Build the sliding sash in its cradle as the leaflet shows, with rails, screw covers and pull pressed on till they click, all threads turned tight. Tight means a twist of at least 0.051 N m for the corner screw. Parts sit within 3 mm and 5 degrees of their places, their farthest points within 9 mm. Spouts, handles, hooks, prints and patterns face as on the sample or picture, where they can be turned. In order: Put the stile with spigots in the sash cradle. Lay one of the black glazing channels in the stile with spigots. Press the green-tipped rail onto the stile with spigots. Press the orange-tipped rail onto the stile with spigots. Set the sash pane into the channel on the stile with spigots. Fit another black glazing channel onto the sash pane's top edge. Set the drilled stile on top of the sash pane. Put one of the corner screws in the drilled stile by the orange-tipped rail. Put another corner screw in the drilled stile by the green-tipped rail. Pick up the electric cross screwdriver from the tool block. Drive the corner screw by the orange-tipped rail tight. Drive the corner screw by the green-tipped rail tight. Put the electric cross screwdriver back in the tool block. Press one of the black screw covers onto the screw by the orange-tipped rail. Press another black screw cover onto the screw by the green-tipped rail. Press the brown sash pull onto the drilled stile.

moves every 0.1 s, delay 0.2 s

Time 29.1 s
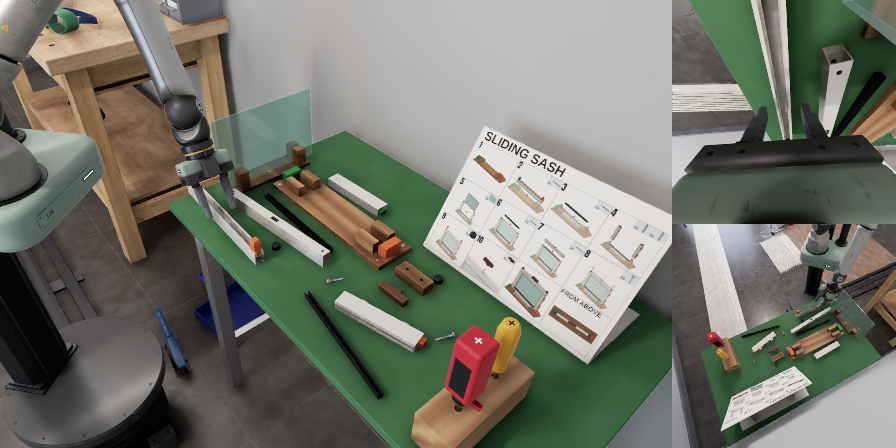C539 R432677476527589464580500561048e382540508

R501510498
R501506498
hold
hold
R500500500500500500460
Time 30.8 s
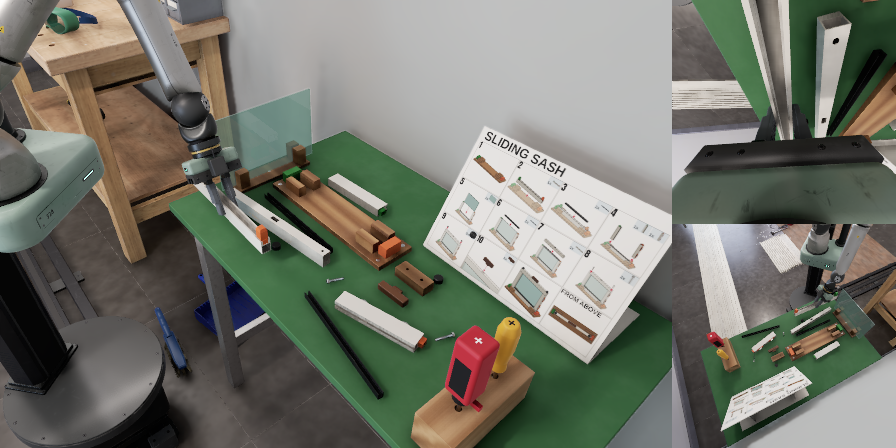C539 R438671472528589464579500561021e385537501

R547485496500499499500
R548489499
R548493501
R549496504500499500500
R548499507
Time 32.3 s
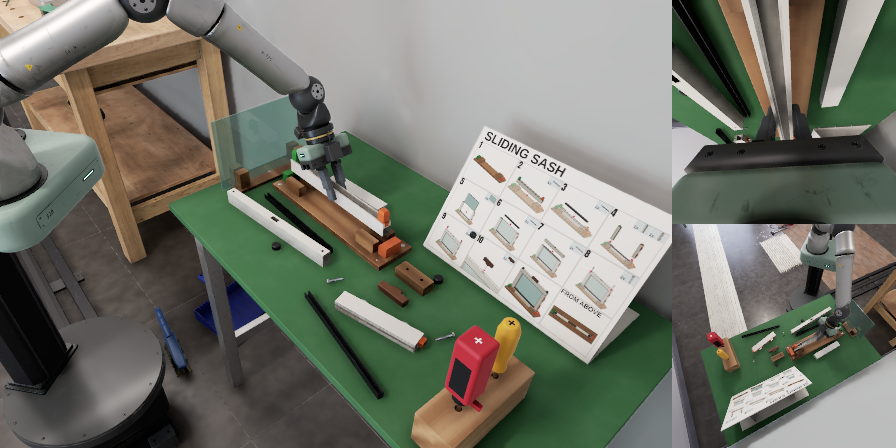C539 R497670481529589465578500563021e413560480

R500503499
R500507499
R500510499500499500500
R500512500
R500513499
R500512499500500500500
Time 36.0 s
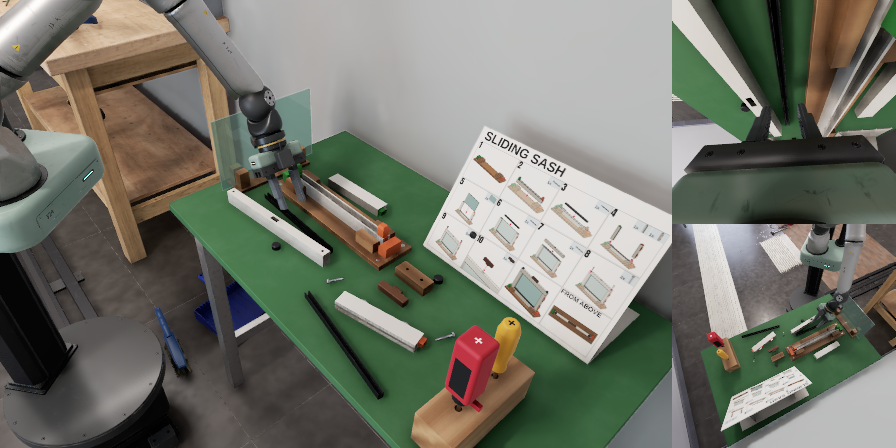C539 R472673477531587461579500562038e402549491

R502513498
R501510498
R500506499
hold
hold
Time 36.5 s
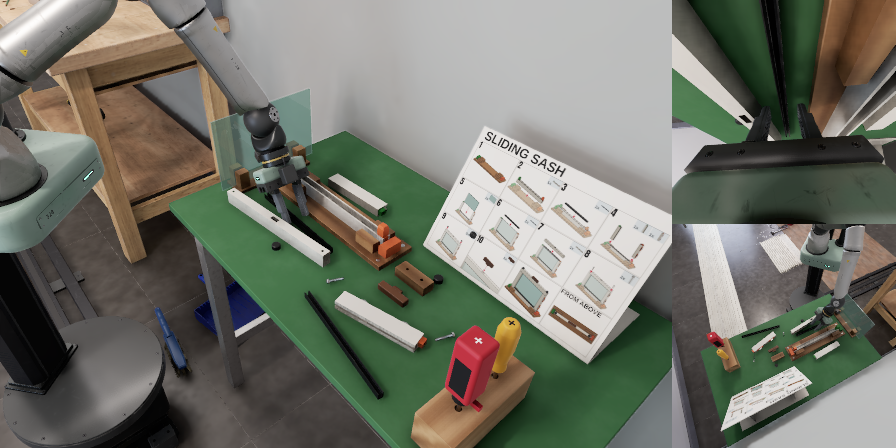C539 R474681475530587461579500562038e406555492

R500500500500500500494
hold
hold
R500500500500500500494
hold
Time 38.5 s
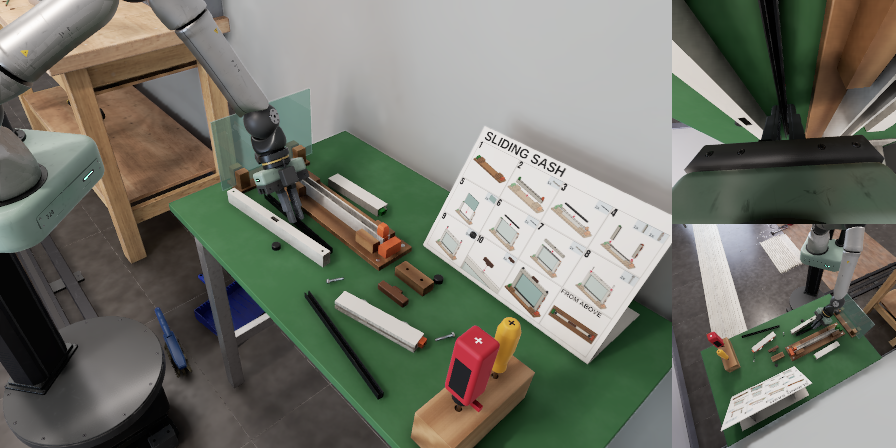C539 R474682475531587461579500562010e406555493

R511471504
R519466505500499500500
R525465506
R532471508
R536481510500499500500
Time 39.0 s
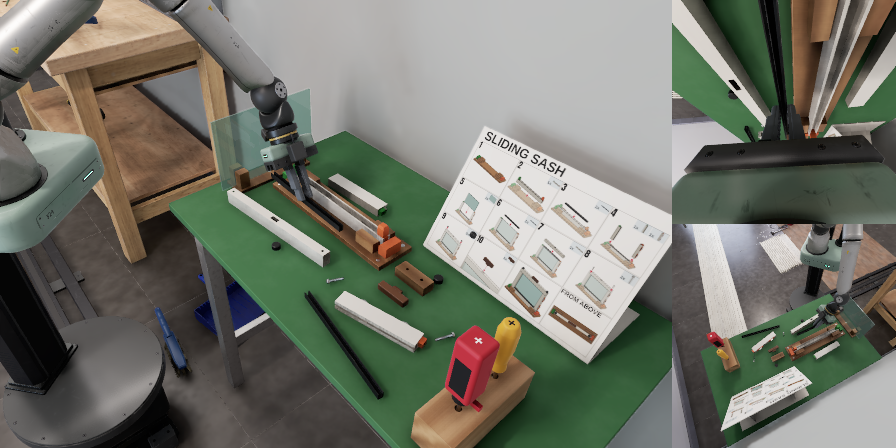C539 R480665477531587461578500562010e403548486

R531501509
R522516506500499499500
R513520504
R506515502
R502508501
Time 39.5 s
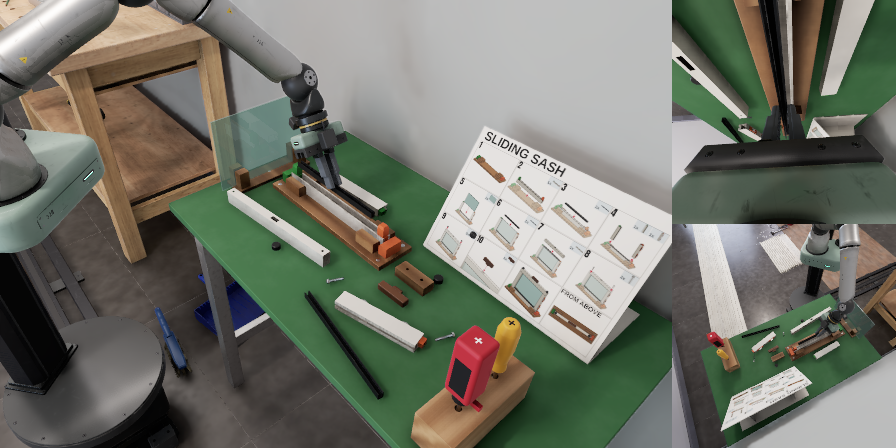C539 R495662481531587461578500563010e409554483

hold
R500500500
hold
R500501500
R500503500
R500506500
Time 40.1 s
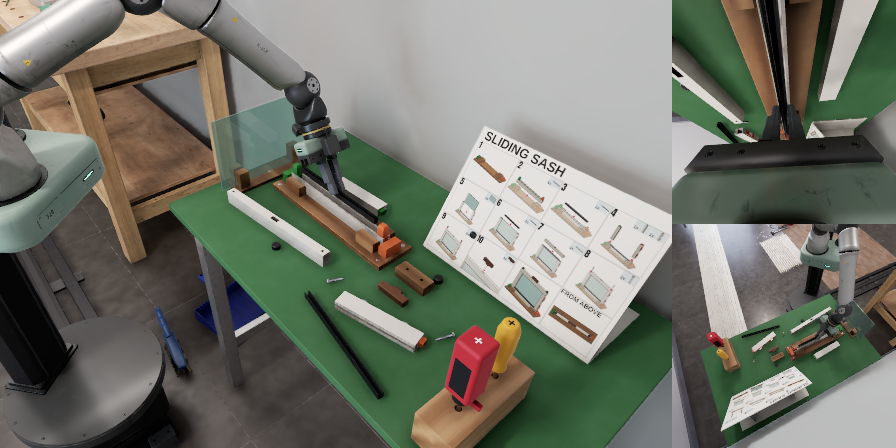C539 R497666482532587462577500563010e411558484

R500509500
R500510500
R500509500
R500506500
R500503500
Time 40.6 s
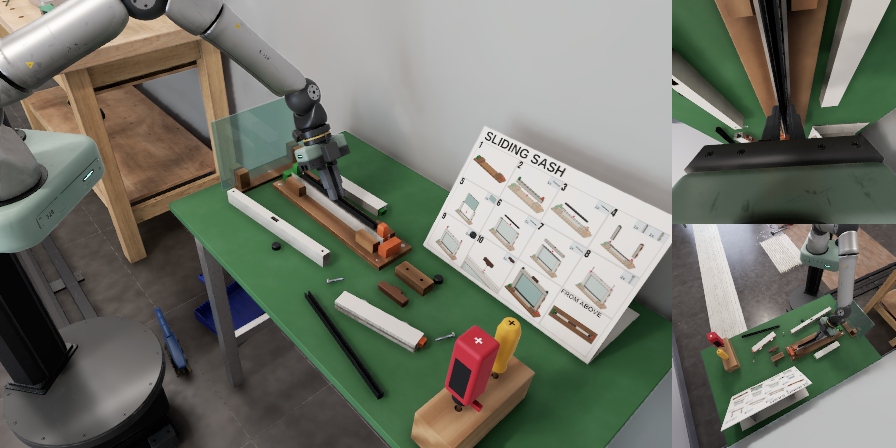C539 R497671482532587462577500563010e412560485

hold
hold
R500500500
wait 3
R500500500500500500506
hold
hold
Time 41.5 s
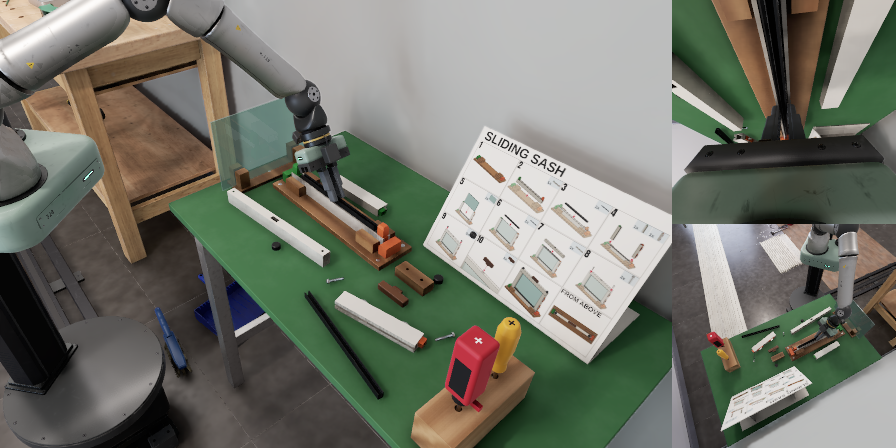C539 R497671482532587461577500563010e412561485

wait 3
R500495500
R500492499500500500494
R500494499
R500498500500500501497
hold
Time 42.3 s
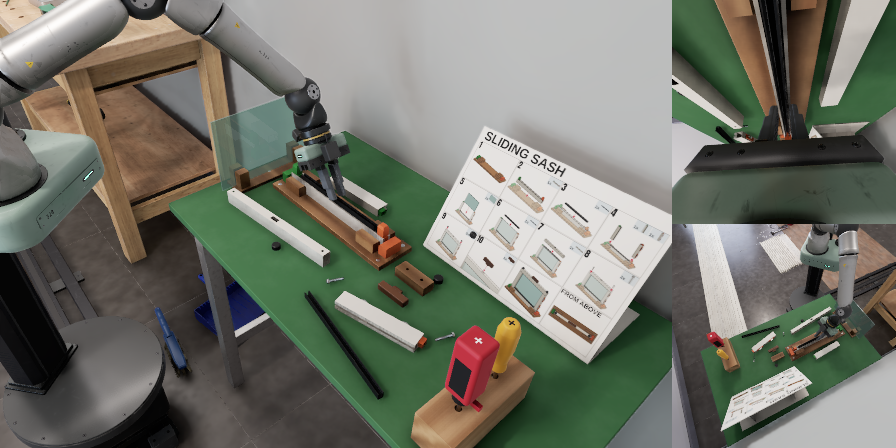C539 R497669482532586461577500563010e412560484

R500500500500500500497
hold
hold
R500501501
R500503501
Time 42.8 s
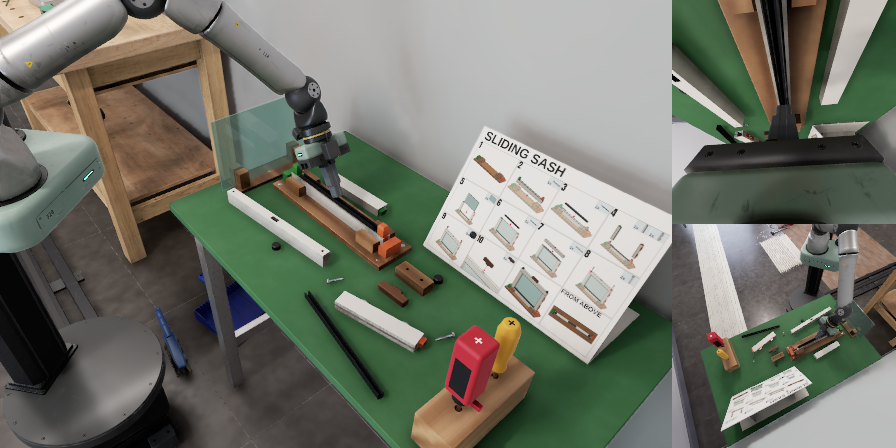C539 R497669481532587461577500563000e412560484

R500506500
R500507499
R500510499
R500511499
R500509499
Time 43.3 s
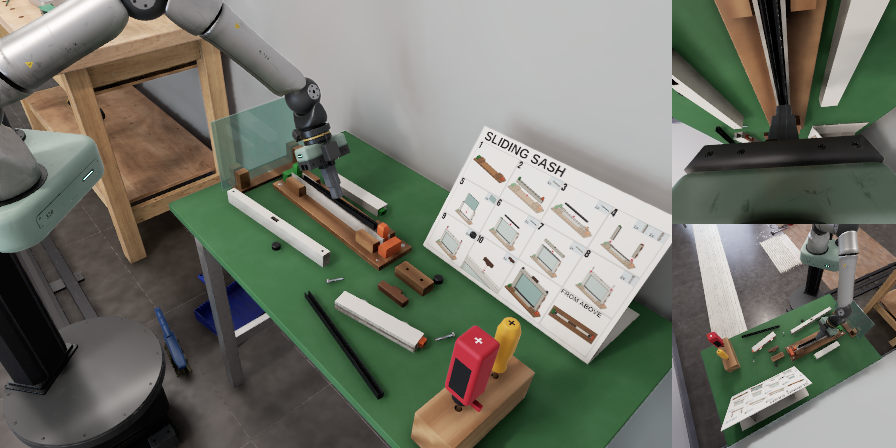C539 R497670482532587461577500564000e412561485

hold
R499503499
R499499499
hold
R500499500
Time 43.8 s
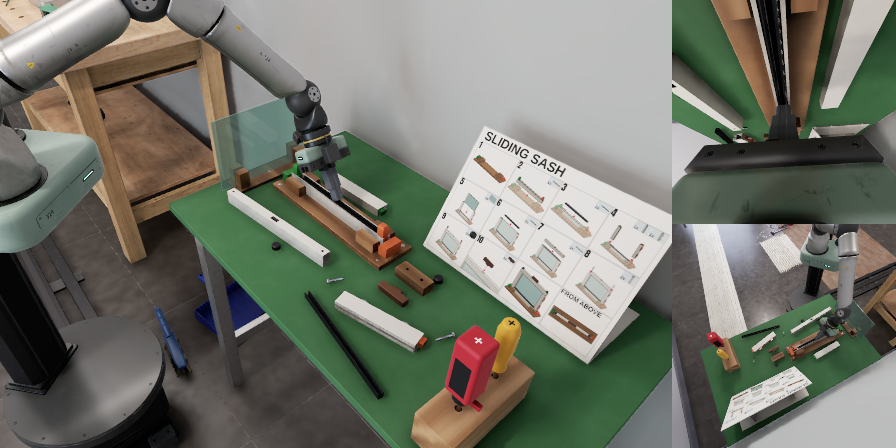C539 R497671482532587461577500564000e413561485

hold
hold
R500494503502499501500
R500488506504499503500
R503488510506500506500
R507491515509499508540
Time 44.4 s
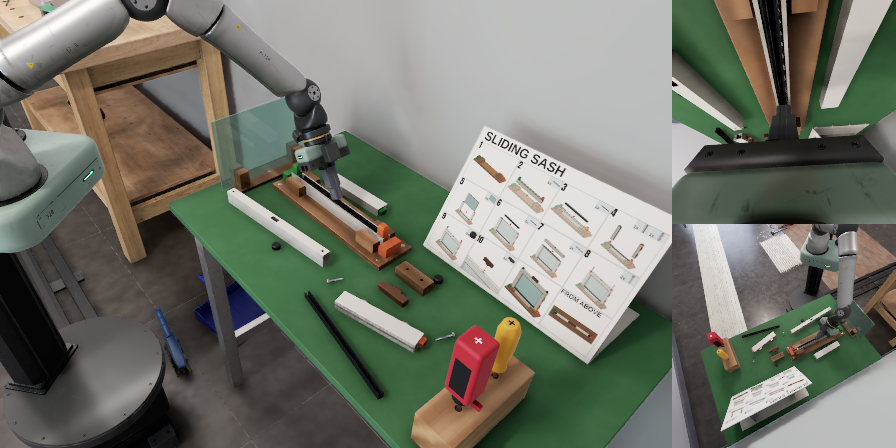C539 R497671482531587462577500564000e412560484

R512495520511499510540
R516498523512499510526
R518507524513498510500
R517511523512498510500
R513514518511499509500
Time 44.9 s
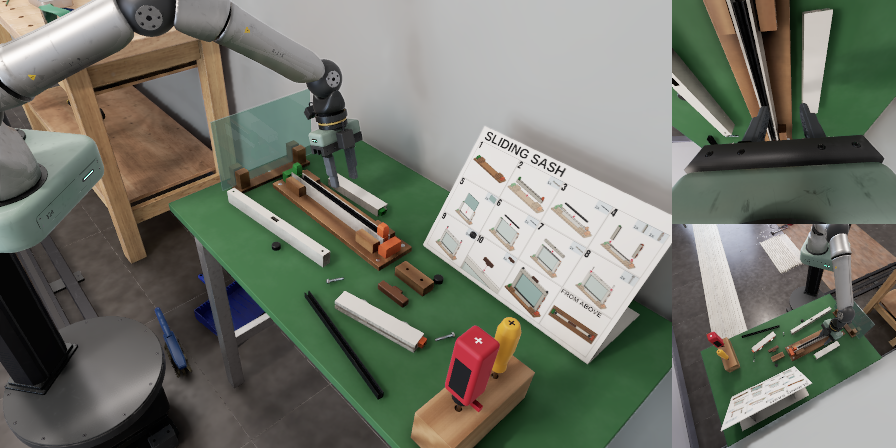C539 R502666492517596479576501565045e417566475

R509515513509499508500
R506512508507499505500
R503510506505500503500
hold
hold
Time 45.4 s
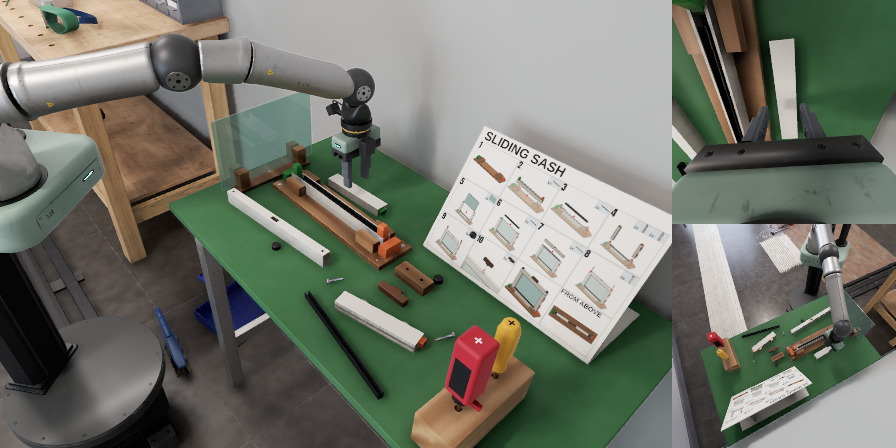C539 R508673501502600498574500567045e424590474

hold
hold
R500510500
R500518500
R500519501
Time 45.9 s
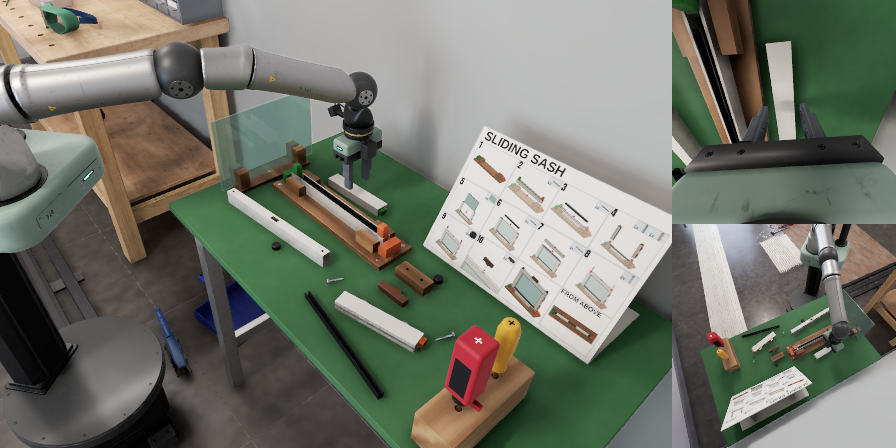C539 R508674501501600500574500567045e425592474

R500515501
R500514500
R500511499
R500506499
hold
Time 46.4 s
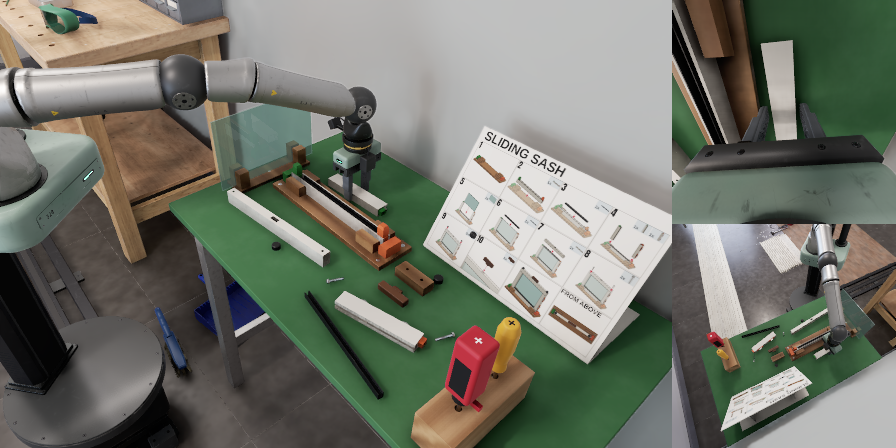C539 R508683501501600500574500567045e425599475

hold
R500500500500500501460
R500500500500500501460
R500500501500500500460
R500500500500500500490
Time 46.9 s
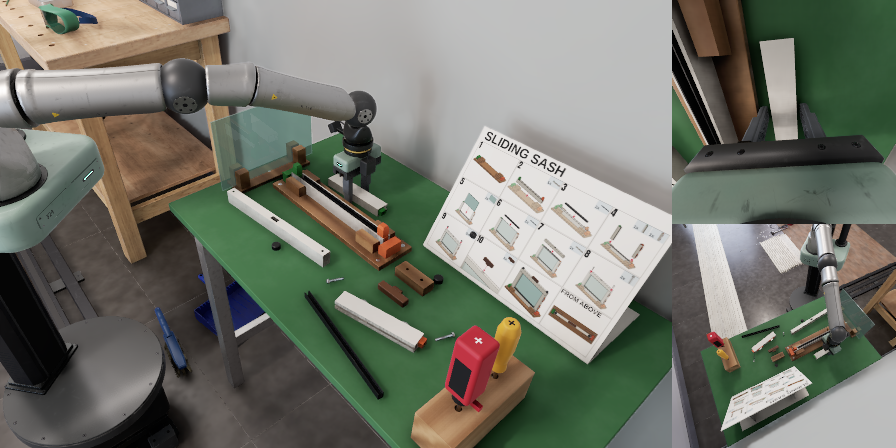C539 R508684501500600500574500567043e425601475

R500500500500500500490
R500500500500500500490
hold
hold
hold
hold
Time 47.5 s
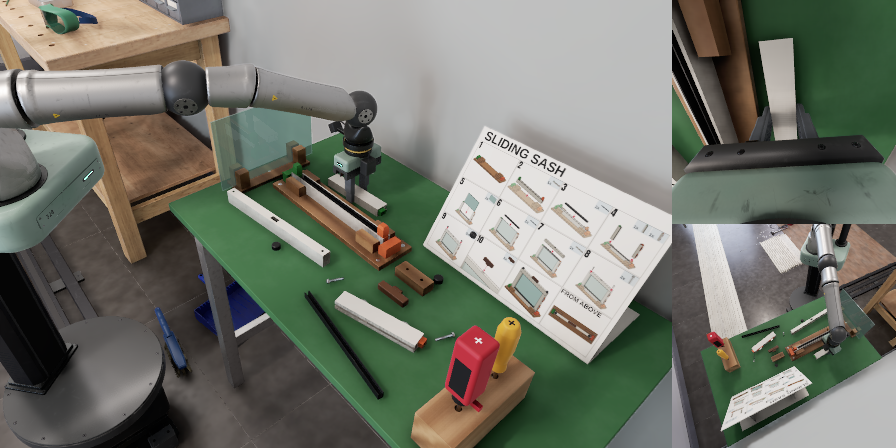C539 R508684501500600500574500567032e425602475

R500491499499500499500
R499481498497501499500
R497474494494502499500
R494472490489504498500
R491468486486505497500
R488466483484505497500
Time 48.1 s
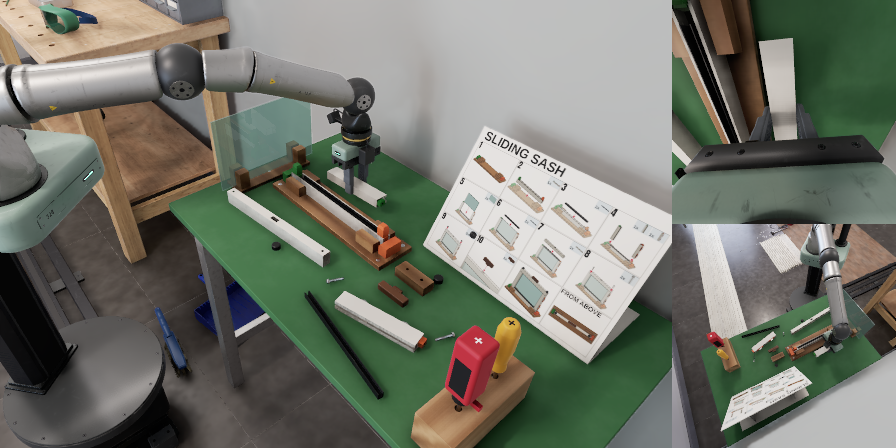C539 R507676499501600493576504565032e424594475

R486468479483506496500
R484470476483506495500
R482473475484506495500
R481476474484506495500
R481479473483505495500
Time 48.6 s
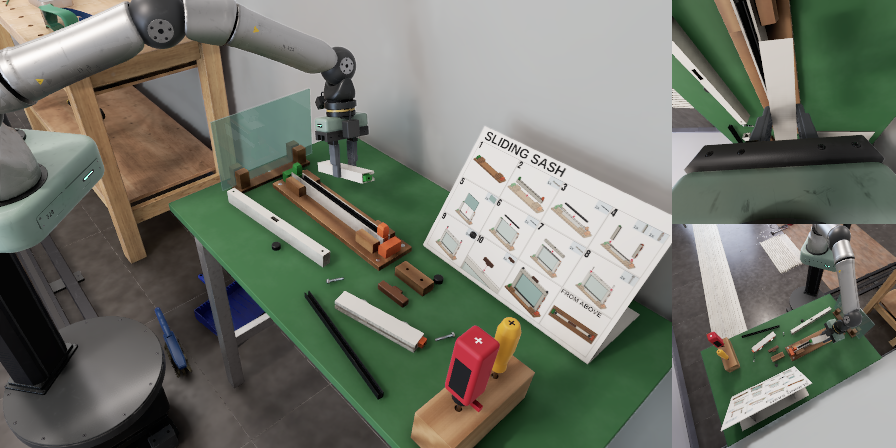C539 R501660489507594465583514555032e418571480

R480481472483505495500
R479484471484505494500
R478487471484505493500
R478490471483505493500
R478493472483504493500
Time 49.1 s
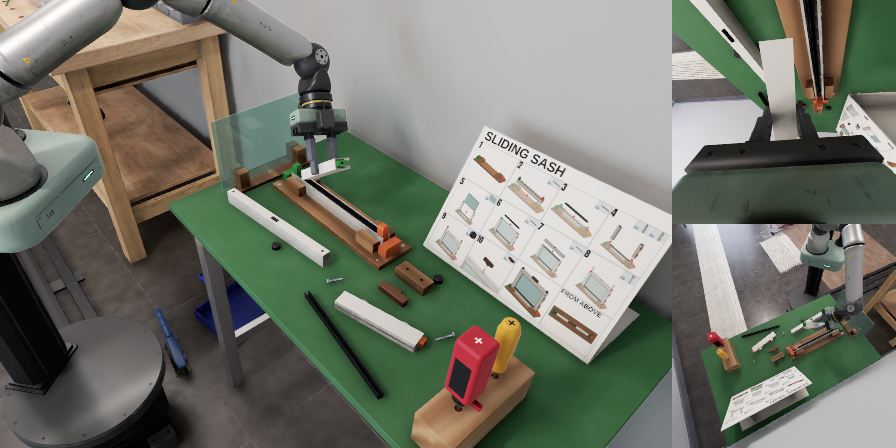C539 R488648472512576436590519539032e409556486

R478497472484504493500
R478499473484504493500
R480502474484503493500
R480505476484502492500
R481509477484502492500
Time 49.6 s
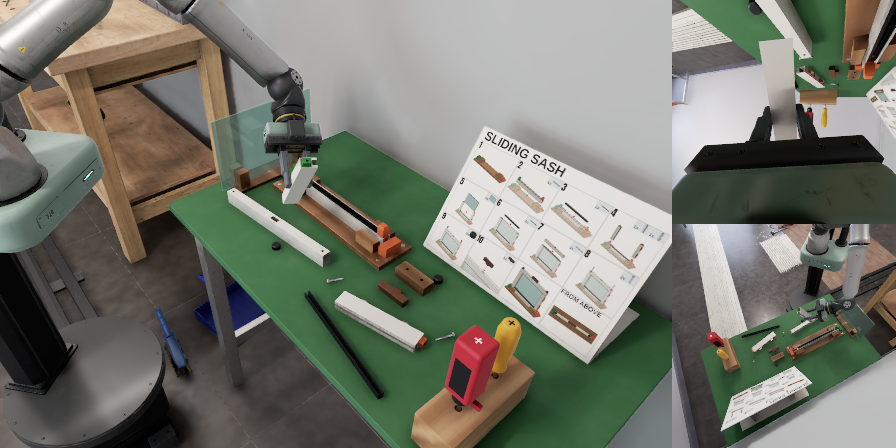C539 R476645456515550415595516526032e404553494

R483512479484503492500
R485515481484502491500
R486517483485501491500
R489518487487501493500
R492518491488501494500
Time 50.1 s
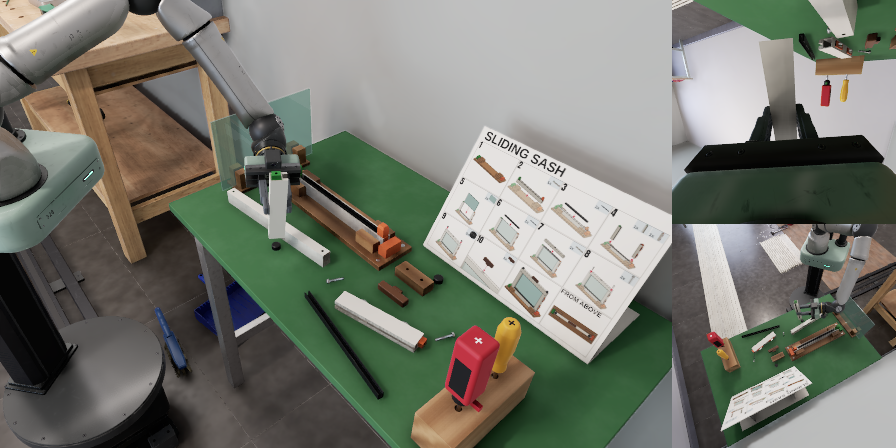C539 R467652444518519403598506519032e404565505

R495514494491500495500
R496510496494500497500
R498505498497500498500
hold
hold
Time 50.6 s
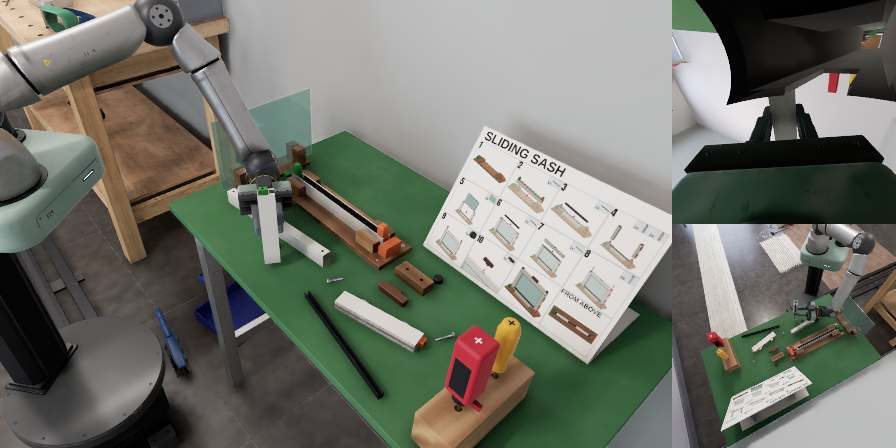C539 R463660440518500402598500518032e407582511

R500503500
R500507500501501500500
R500508500
R500506500
R500504500
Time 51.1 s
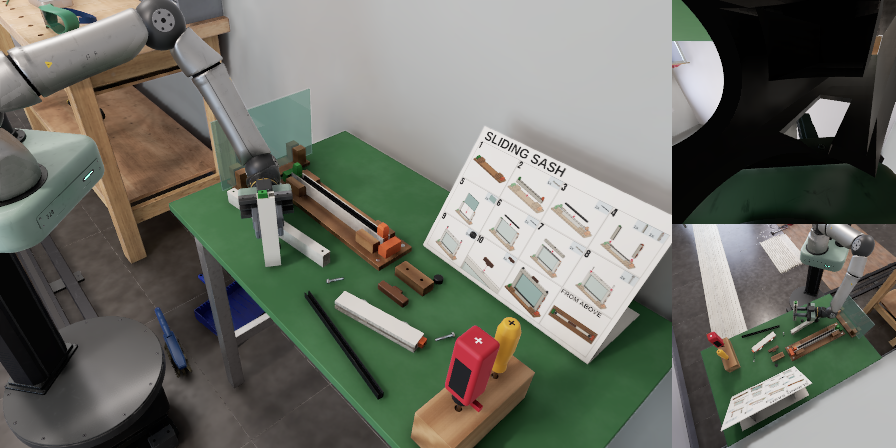C539 R463661440517500401599500517032e408584511

hold
R500500500
hold
R500500500500500500527
hold
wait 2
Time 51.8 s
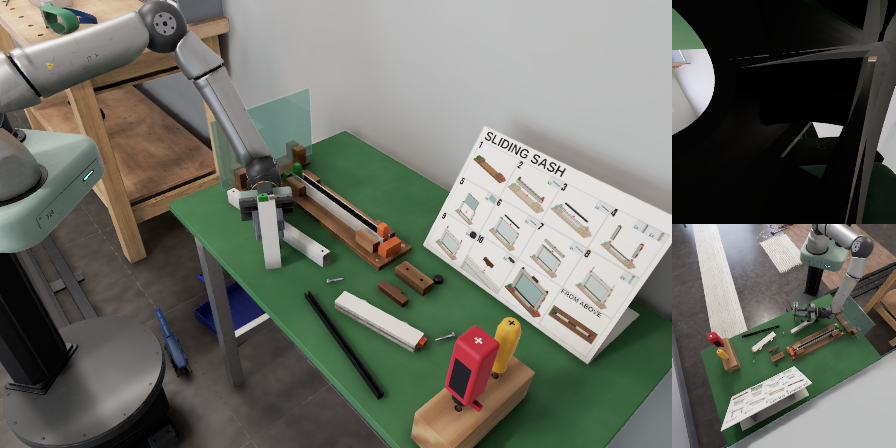C539 R463663440517501401599500517037e408585511

hold
hold
hold
hold
R500500499504500501500
R500499499508500502500
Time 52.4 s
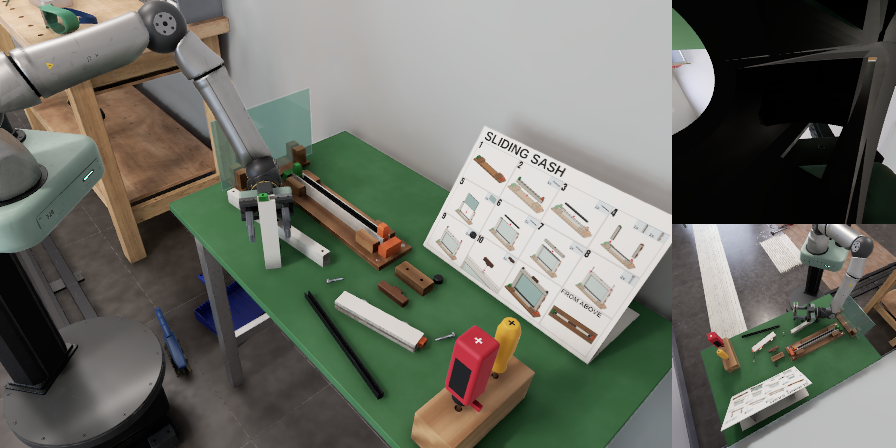C539 R463663440517501401599500517059e408585511

R500498499512500502500
R500499499515500502500
R501498499517500503500
R500498499518500504500
R500498499518500503500
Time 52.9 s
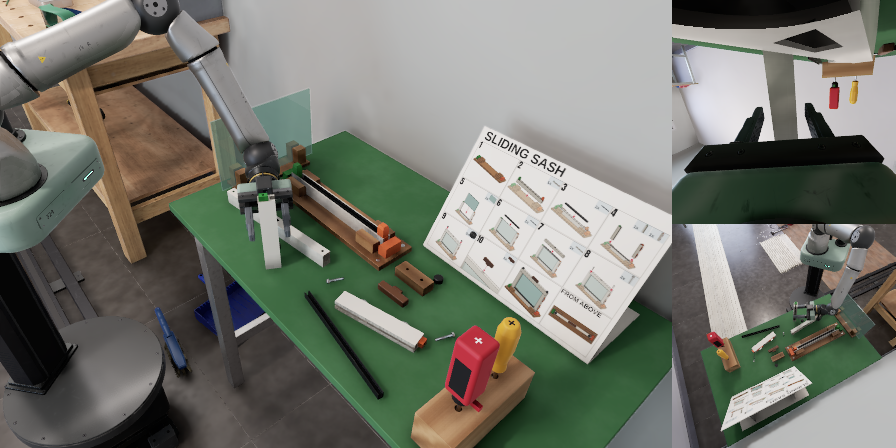C539 R463662440517518403599500517059e408575507

R500499500518500503500
R500499500519500503500
R500498500519500503500
R500498500518500503500
R500499501518500503500
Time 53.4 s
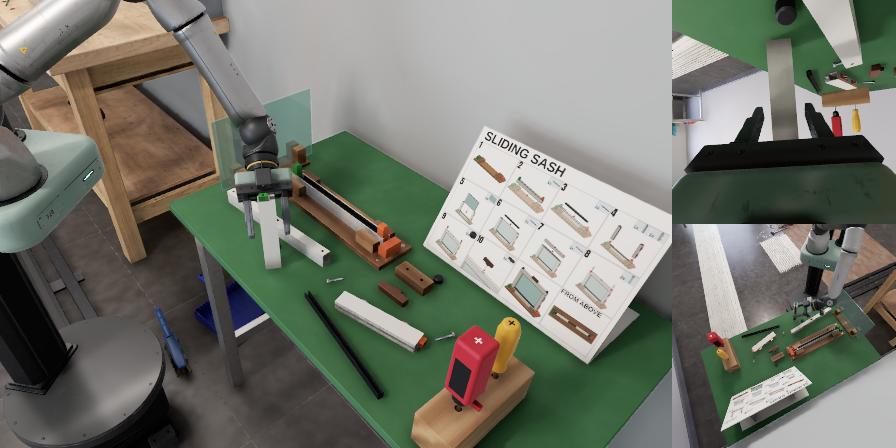C539 R463661439514554417599500517059e406556494

R500498501519500503500
R500498501519500504500
R499498501518500504500
R500498502518501503500
R500498502519500503500
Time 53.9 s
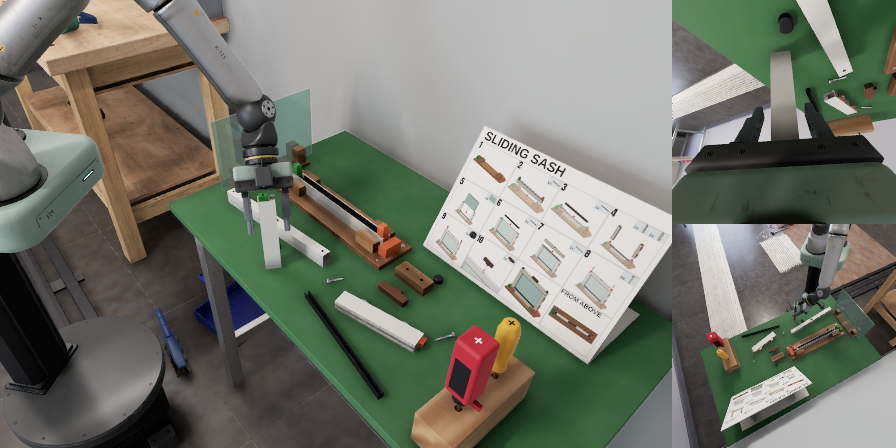C539 R463660440510580441598500517059e403542475

R500497502519500503500
R499497502519500503500
R499497502519500503500
R500497502518500503500
R500497503518500503500
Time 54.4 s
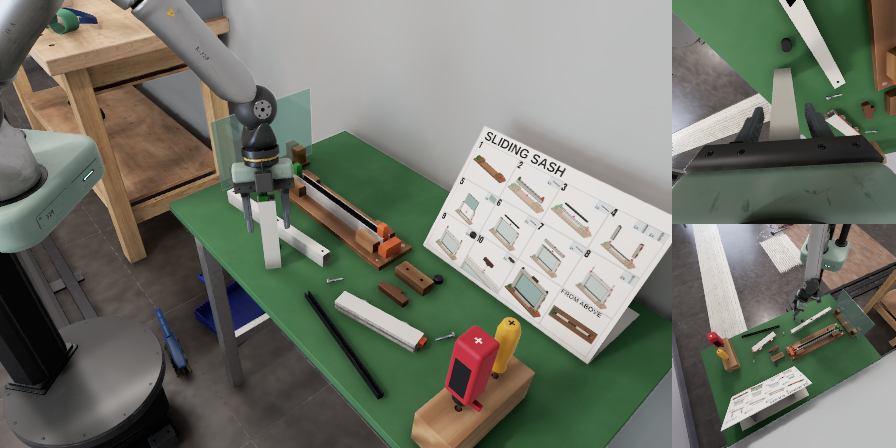C539 R463659441505596473599500517059e399536454

R499497503519500504500
R499496502519500504500
R499496502519500503500
R500496502519500503500
R500496502519500503500
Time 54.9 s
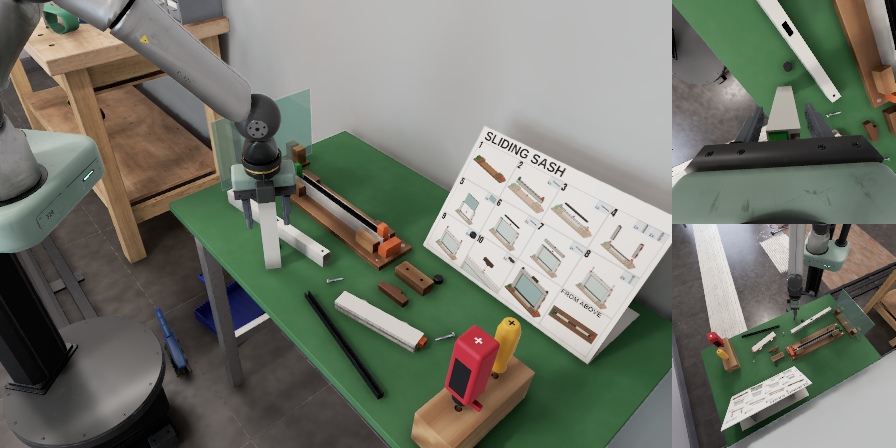C539 R463657443498600508598500517059e396538432

R500496503518500503500
R499496502516500503500
R499497502514500503500
R500497502511500502500
R500497501508500501500
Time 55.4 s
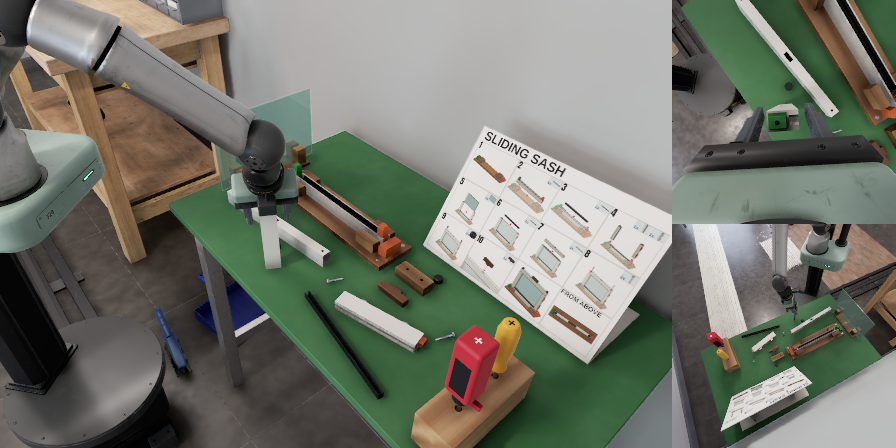C539 R463654444493591540598500517059e394546414

hold
hold
hold
R500501501
R500501502500501500460
R500500501500501500460
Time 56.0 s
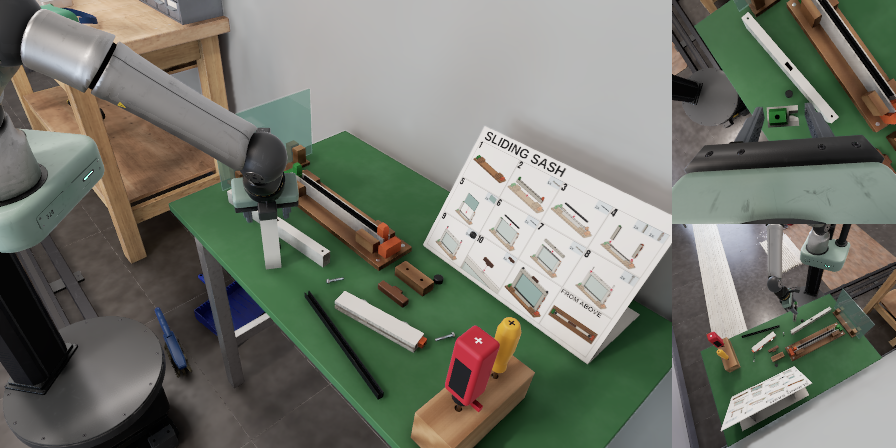C539 R463653444491587549598500517059e394550409

R499500500500500500460
R499500500500500500468
R500500500
hold
hold
R500492501500501500500
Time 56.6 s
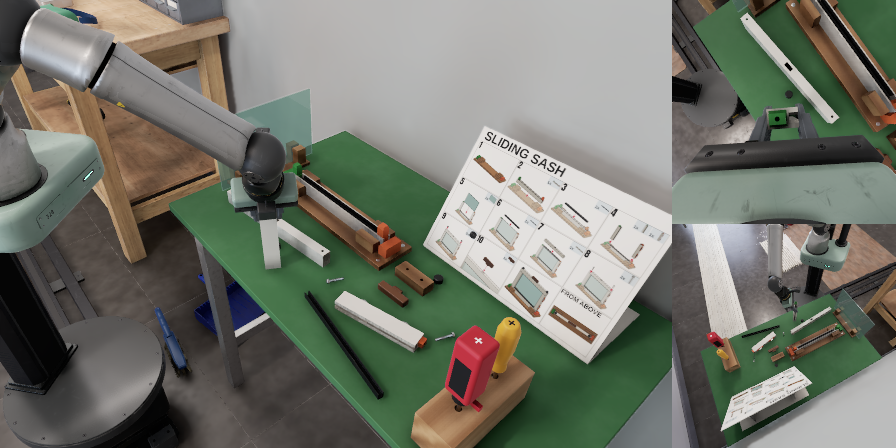C539 R462653445492587549599500517032e394550409

R501483504500503500500
R502480510500507500500
R503480516501511500500
R505478525501514500500
R507477533500516500500
